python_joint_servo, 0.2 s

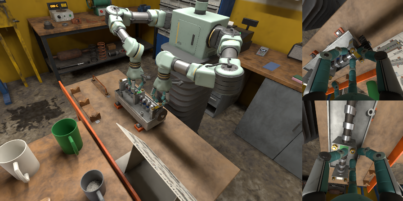R joints 98 17 -110 106 -112 84 -99, 445 -32 199, 0 0 -100, 95 -31 0, 28, tips 0 -22 147, 19 11 147, -19 11 147. L joints 90 36 -99 125 -126 99 142, 391 134 200, 0 0 -100, 12 99 0, 28, tips 0 22 147, 19 -11 147, -19 -11 147. Torso joints 498. Base. Camera 885 609 780, -50 -57 -65, -77 63 5
right.servo_j([1.718, 0.290, -1.916, 1.849, -1.950, 1.473, -1.723])
right.gripper.move(0.028)
right.move_thumb(0.000, -0.022, 0.147)
right.move_index(0.019, 0.011, 0.147)
right.move_middle(-0.019, 0.011, 0.147)
left.servo_j([1.566, 0.628, -1.730, 2.182, -2.202, 1.736, 2.477])
left.gripper.move(0.028)
left.move_thumb(0.000, 0.022, 0.147)
left.move_index(0.019, -0.011, 0.147)
left.move_middle(-0.019, -0.011, 0.147)
torso.move(0.498)
base.move(0.000, 0.000, 0.000)

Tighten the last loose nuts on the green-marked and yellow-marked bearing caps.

right.move_index(0.018, 0.010, 0.147)
left.servo_j([1.566, 0.625, -1.729, 2.180, -2.201, 1.737, 2.478])
left.move_middle(-0.018, -0.010, 0.147)
